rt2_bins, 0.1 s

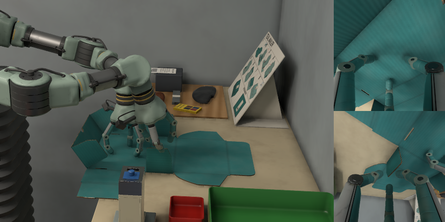R 660 -156 103, 30 23 -93, -2 97 23, 34, tips 0 -25 147, 21 12 147, -22 12 147. L 544 -12 17, 0 -1 -100, 16 99 -1, 75, tips 0 45 146, 40 -23 146, -39 -23 146. Base. Camera 723 -1578 707, -3 94 -34, 100 5 3

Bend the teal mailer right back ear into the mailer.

0 130 130 121 128 128 128 216 128 128 128 128 128 128 128 128 128 128 128 128 128 128 128 83 128 128 128 129 128 128 128 128 128 128 128 128
